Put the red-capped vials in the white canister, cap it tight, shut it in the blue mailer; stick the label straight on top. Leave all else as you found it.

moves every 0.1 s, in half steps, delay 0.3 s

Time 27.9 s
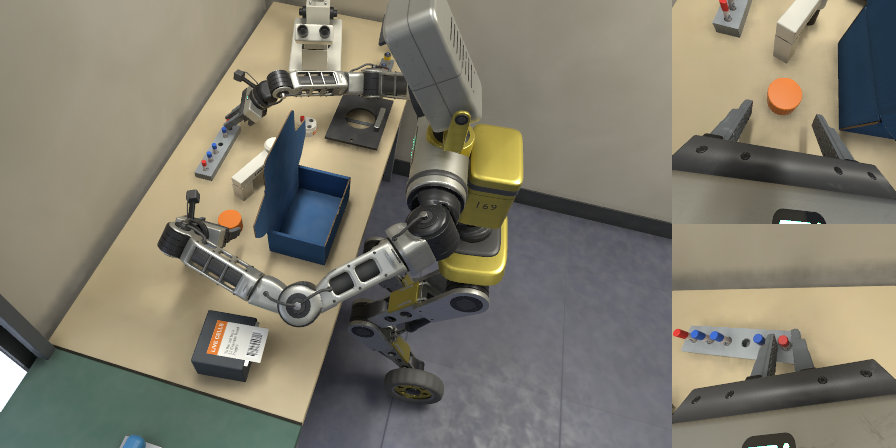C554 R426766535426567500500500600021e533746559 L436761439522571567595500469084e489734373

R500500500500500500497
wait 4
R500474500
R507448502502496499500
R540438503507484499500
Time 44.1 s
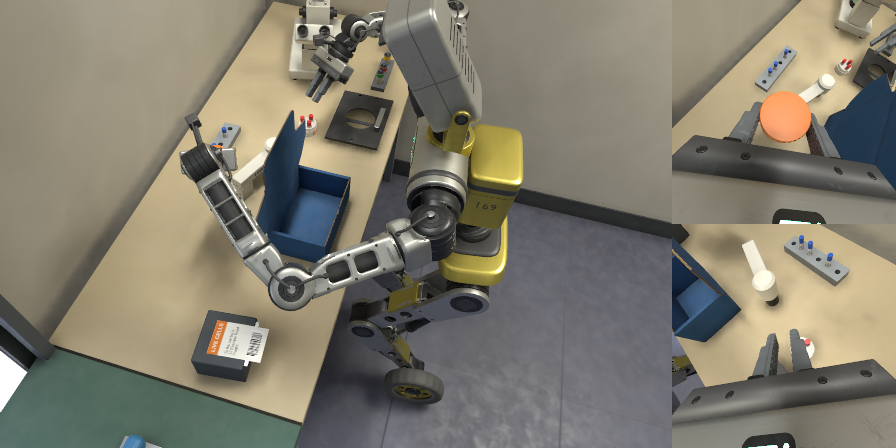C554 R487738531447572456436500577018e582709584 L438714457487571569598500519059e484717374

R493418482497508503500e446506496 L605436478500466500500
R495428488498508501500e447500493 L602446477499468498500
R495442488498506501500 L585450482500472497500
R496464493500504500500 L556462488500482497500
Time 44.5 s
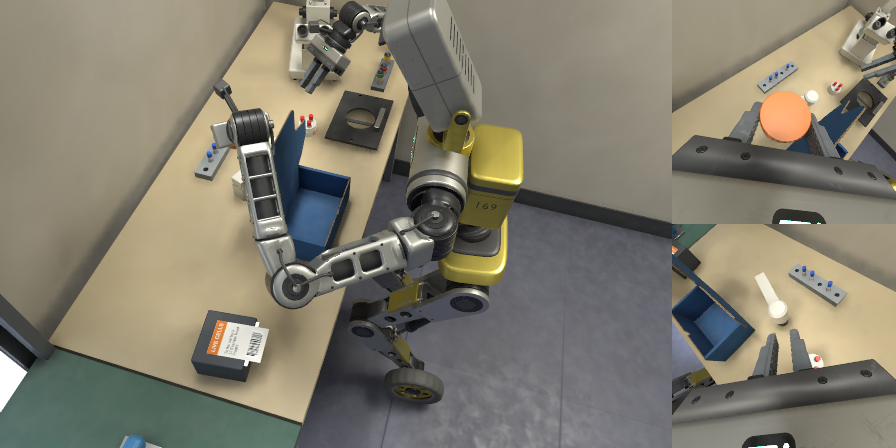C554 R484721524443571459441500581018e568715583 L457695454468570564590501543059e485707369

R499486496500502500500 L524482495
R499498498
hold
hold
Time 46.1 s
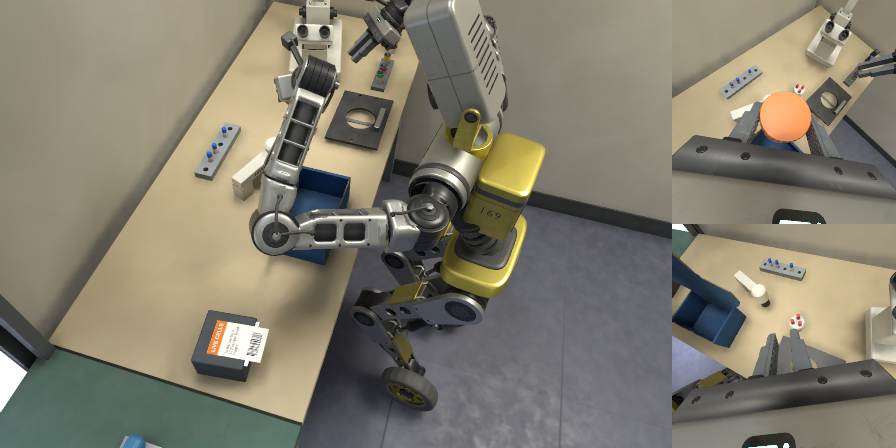C554 R518712544432571479471500596018e610714578 L483687480479571568596500529059e475699395

B472499535
R503498495 L505498493 B458498550
R502498496 B450498558
B449498559
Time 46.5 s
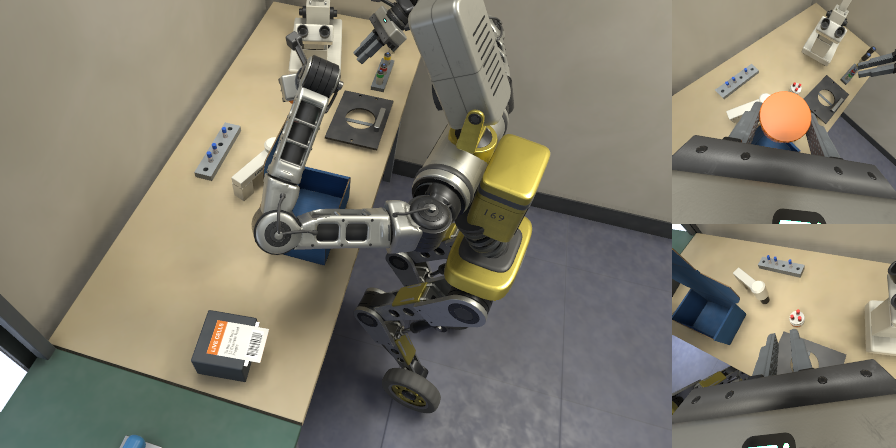C554 R519712538433571477467500595018e610714576 L487687473477571567594500533059e482699388

B454498553
B465498541
B480499524
R497502503 L495502504
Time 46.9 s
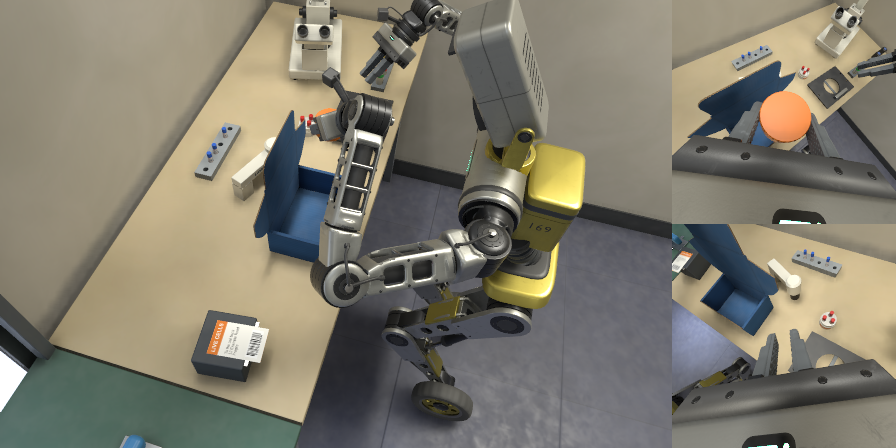C554 R524712516438571466452500587018e606715569 L505687446465570562587500549059e514699362

R498502504 L495502504
hold
hold
hold
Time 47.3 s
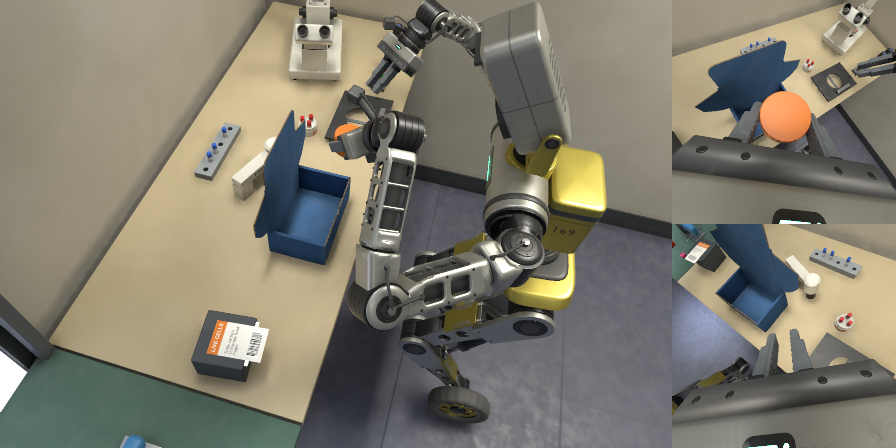C554 R526712512440571463448500585018e606714568 L509687441463571560585500552059e522699357

hold
L501528523500494500500
L502560546500486500500
L504582565500480500500
L506592577500478500500
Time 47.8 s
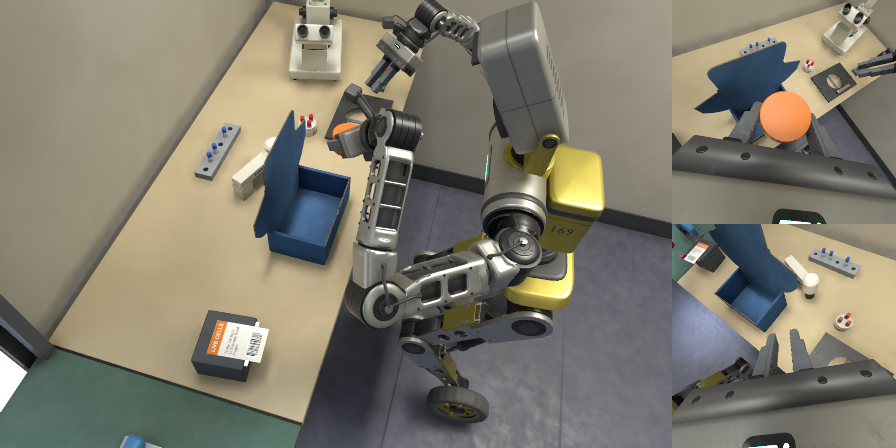C554 R526712512440571463448500585018e606714568 L509688442462570560585500553059e521700358

L508598583500478500500
L508600586500478500500
L507598584500476500500
L506598583500476500500
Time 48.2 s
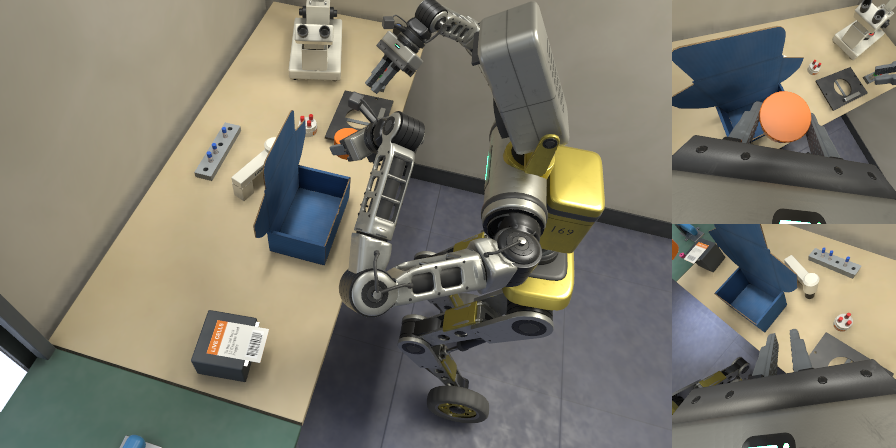C554 R526712512440571463448500585018e606714568 L510706457454571553576500565059e517705370

L507600581500476500500
L507602578500476500500
L506604577500476500500
L505608573500476500500
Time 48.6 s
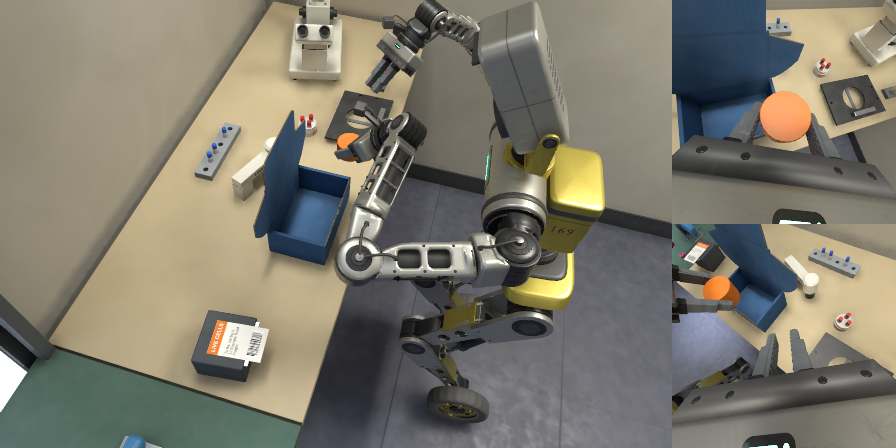C554 R526712512440571463448500585018e606714568 L512725473446571546565500576059e515710385

L505612564500476500500e526534581
L503612553500478500500e526528567
L500596534500482500500e522524547
L500578516502486499500e516512534
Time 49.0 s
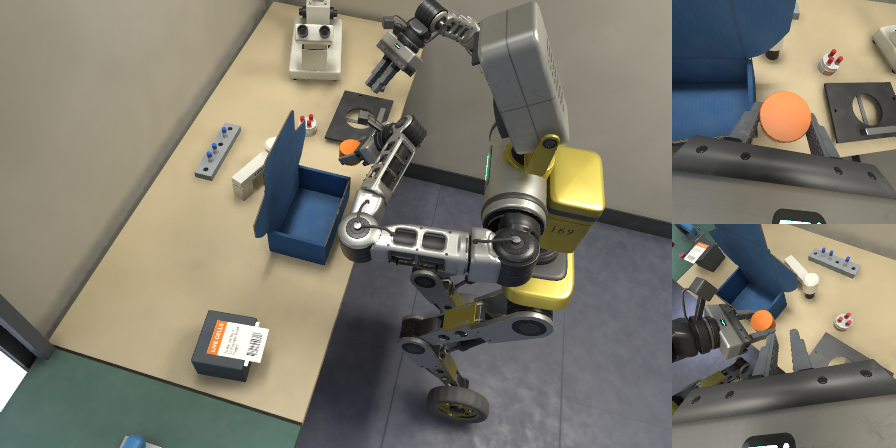C554 R526712512440571463448500585018e606714568 L514751492438571534548500588059e520721409

L498554504e507506515
L497534500500498500500
L500518500
hold
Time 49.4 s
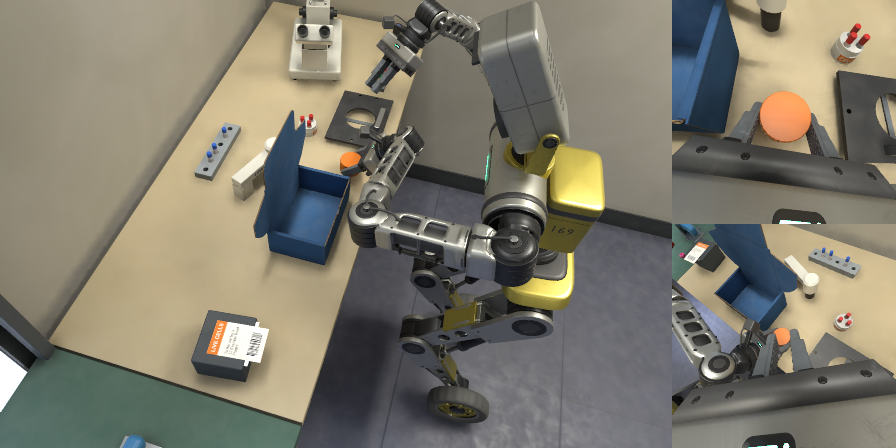C554 R526712512440571463448500585018e606714568 L515771498434570526537500593059e524725417

hold
L499500498500500500519
hold
hold
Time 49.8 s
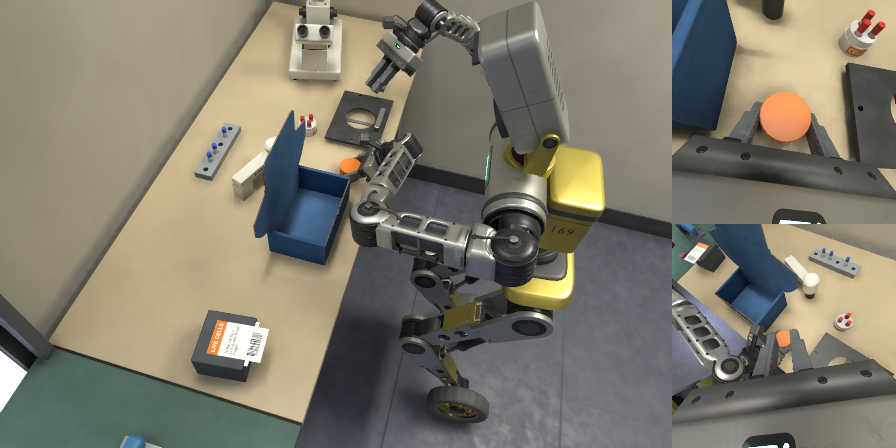C554 R526712512440571463448500585018e606714568 L515774498434570526537500593059e524726417

L500500500
L502496499
L509470498
L513442497
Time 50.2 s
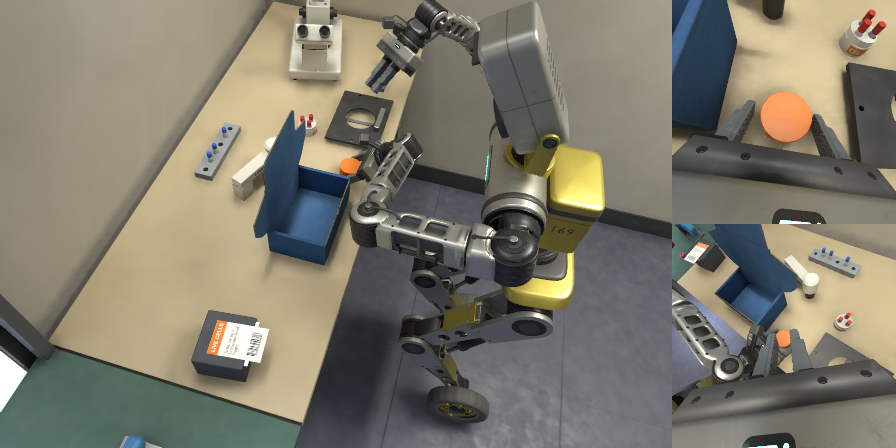C554 R526712512440571463448500585018e606714568 L514774498434570526537500593078e524726417

L518424493
R499504498502498499512 L517418486e490446498
R486522491508484491500 L505416466e483442478
R473546481515466481521 L490420443
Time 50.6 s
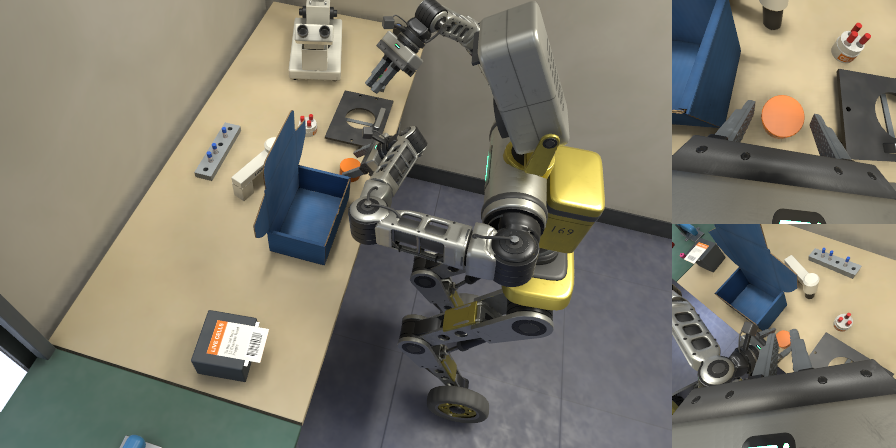C554 R526712512440571463448500585018e606714568 L517763497434570526537500593078e523721417

R460572479526450472500 L469442416
R460590482533440468521 L455464396499502498500
R471606485540436470500 L445482388
R485614489546434476514 L443492388
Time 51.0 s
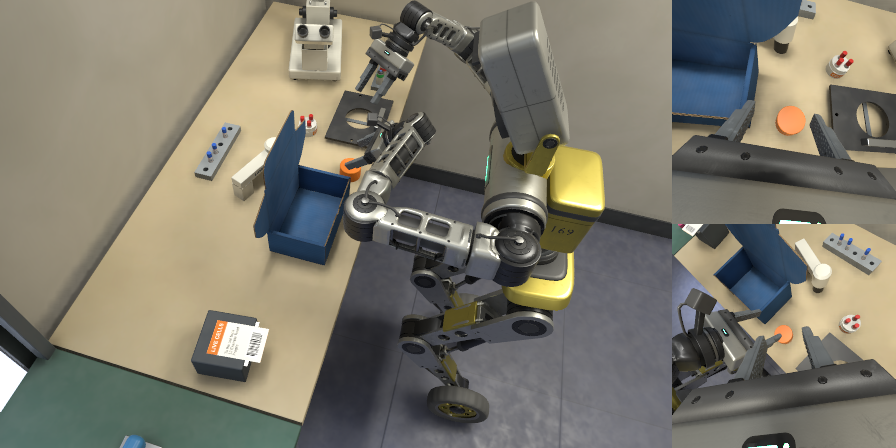C554 R521721509459582460429499571050e592718564 L515747485434570526537500593078e518711406

R494614490547434483500e447504467 L442500391500500500500
R495608488546438489500e455496470 L441504390
R497590487540448494500e461488473 L440504391
R498568486531460497500e470492478 L440506391500502500500
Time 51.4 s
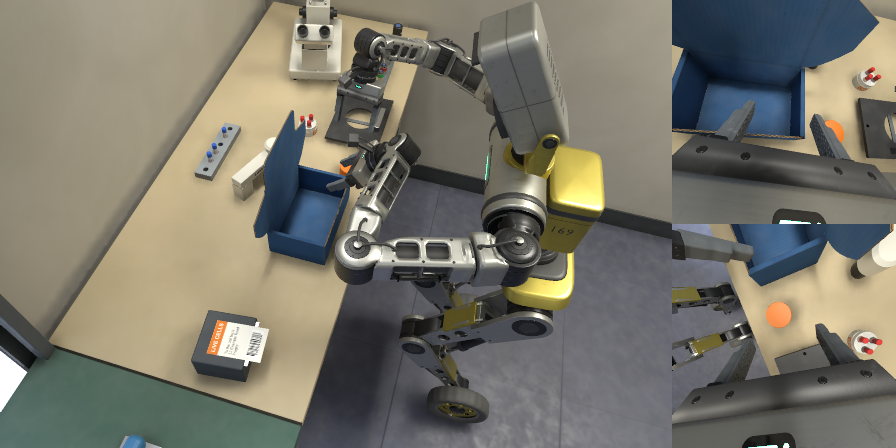C554 R517743506490596474406500534085e578721557 L504744464435571527538500592078e515710385

R499536493518478500500 L440506391
L438508389
L438508389
L438506389e568494420
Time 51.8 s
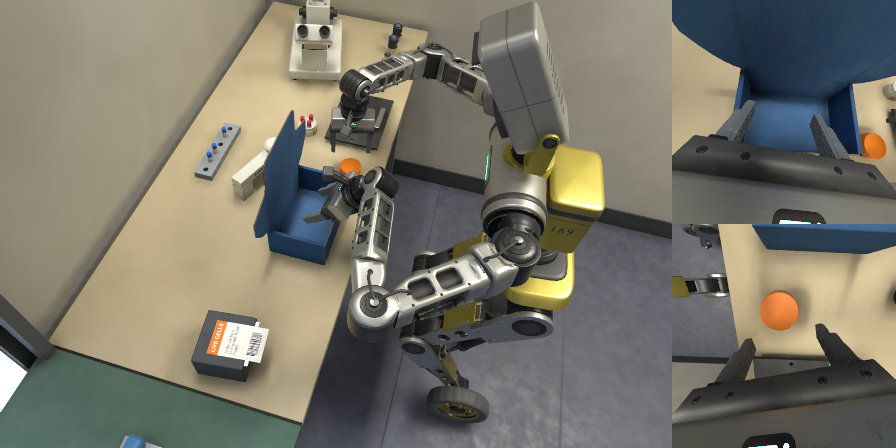C554 R516761504500600500400500498085e569719551 L489745437435570528539500592078e525711350

L441506390e566488432
L442504394500502500500
L450502406
L460500423
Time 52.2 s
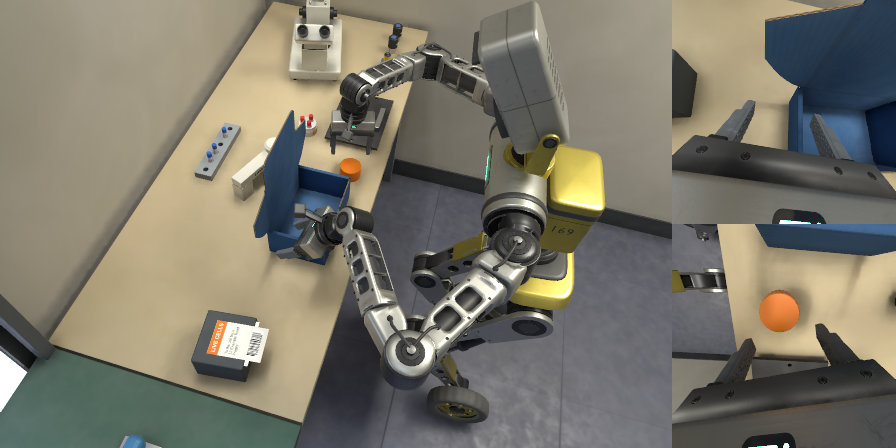C554 R516761504500600500400500498085e569720551 L477747416435571528539500592078e536711335

L476500457
hold
L500500500
hold
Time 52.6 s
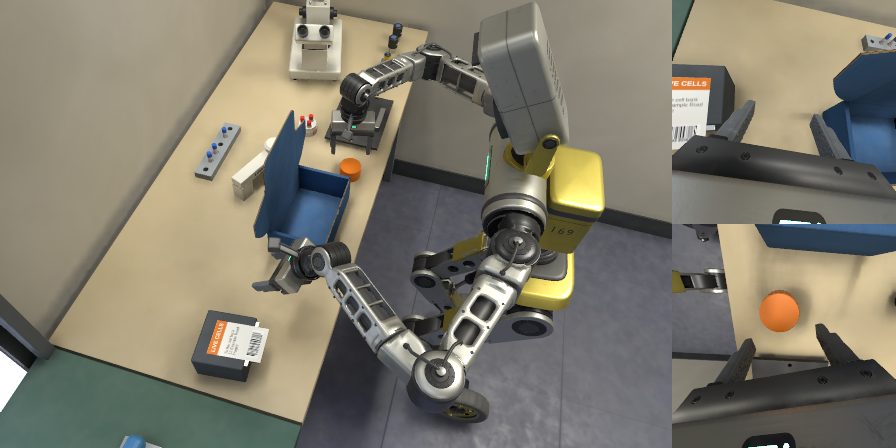C554 R516761503500600500400500498085e569720551 L466747397435571529540499592078e547710325

hold
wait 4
L498500501
hold
hold
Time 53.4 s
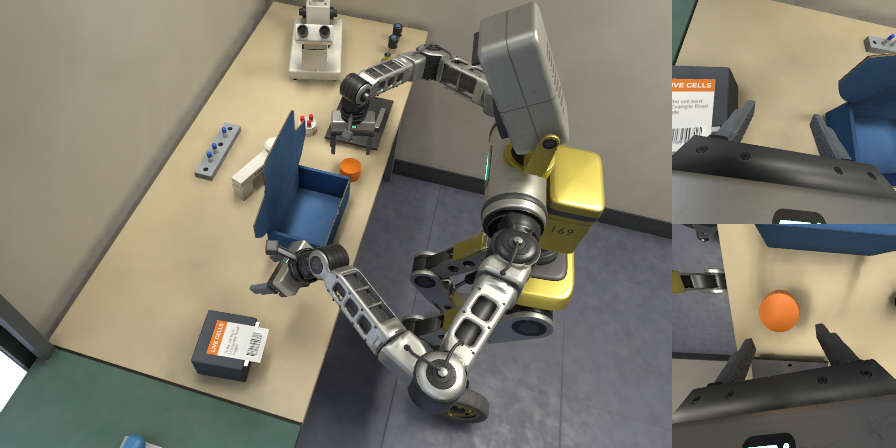C554 R516761504500600500400500498085e569720551 L466747397435571529540500592078e547710325

hold
R503516479
R505530464
R503540470
R501542486
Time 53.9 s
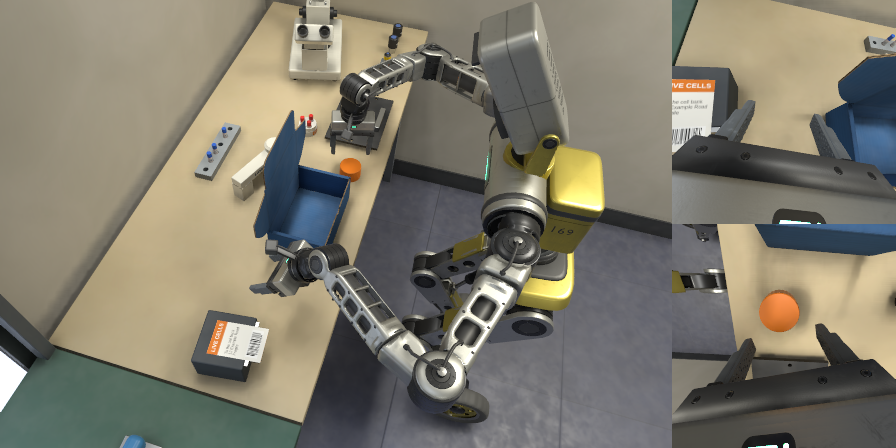C554 R516761503500600500400500498085e568720550 L466747397435571529540500592078e547710325

R500546494
R500542497
R500526500
hold
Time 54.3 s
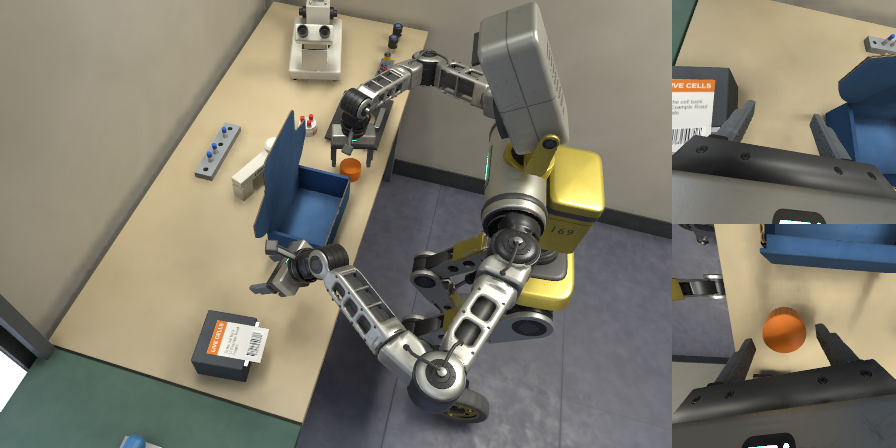C554 R517770498500600500400500498085e567725548 L466747397435571529540500592078e547710325

hold
R500500500500500500462
hold
hold
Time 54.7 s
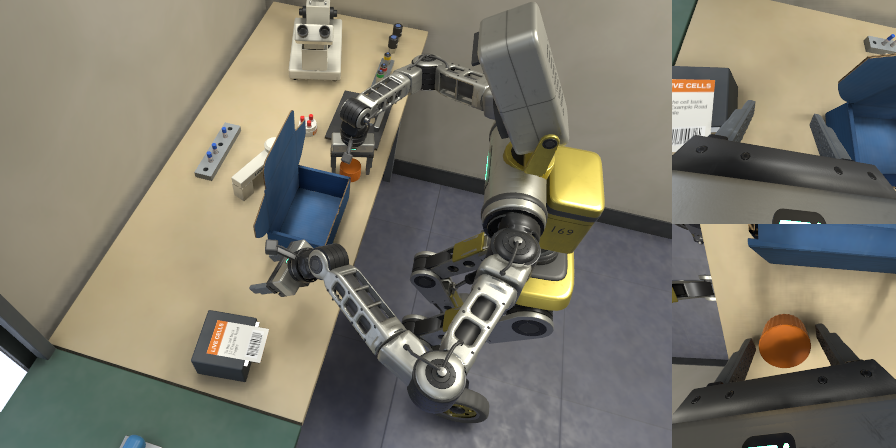C554 R517774498500600500400500498085e568726548 L466747397435571529540500592078e547710325

hold
hold
hold
R497474503500494500500
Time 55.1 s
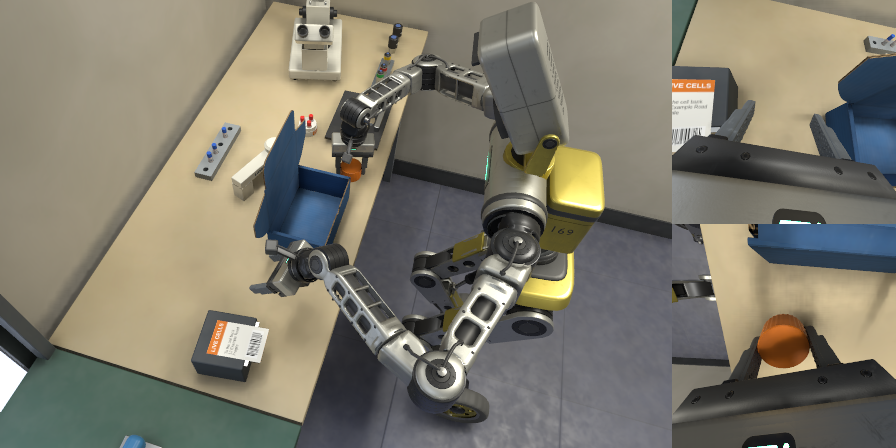C554 R517775498500600500400500498059e568726548 L466747397435571529540500592078e547710325

R491446514500486500500
R473434539500468500500
R454440563499452498500
R440454581500446500500
R434470592501444502500
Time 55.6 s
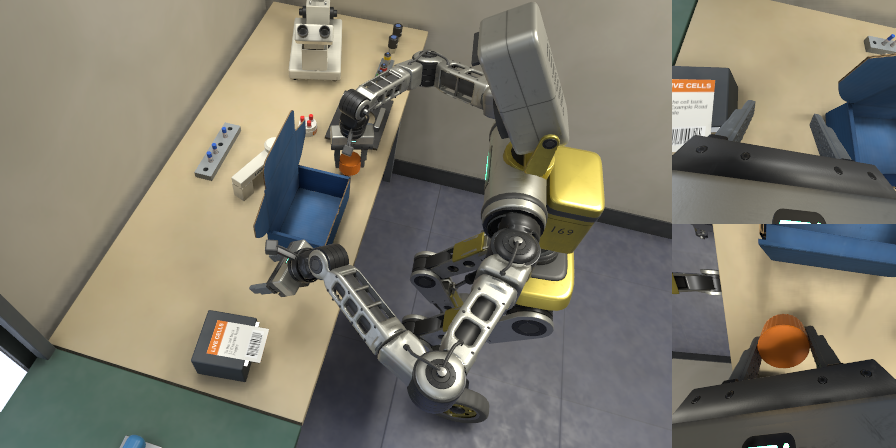C554 R514765502500600500401500485059e567721549 L466747397435571529540500592078e547710325

R430486596501442502500
R425494594500442500500
R427500584501444502500
R431506576501448502500
